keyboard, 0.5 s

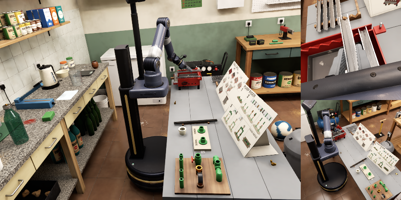R 305 746 2062, 76 64 -8, -10 -1 -100, 24. Base. Camera 914, -5 44 90, 99 10 0

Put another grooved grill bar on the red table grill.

> a10 f8 w1 x24
